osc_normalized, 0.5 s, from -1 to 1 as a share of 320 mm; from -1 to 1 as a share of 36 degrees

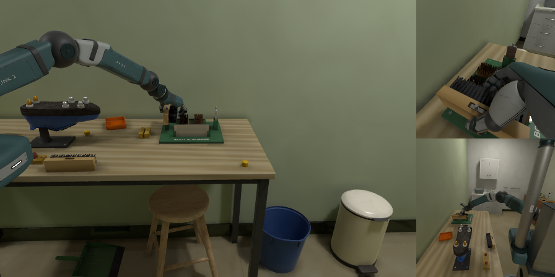R 385 740 95, -31 53 -79, 93 34 -14, 66, tips 15 6 124, 21 87 126, 4 87 126. Base. Camera 733 -479 522, -13 91 -40, 99 16 2

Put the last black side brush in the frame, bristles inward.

[-0.005, -0.054, 0.150, -0.042, -0.083, 0.090, -0.49, -0.001, -0.010, 0.000, 0.000, 0.008, 0.000, 0.000, 0.008, 0.000, 0.000, 0.000, 0.000]
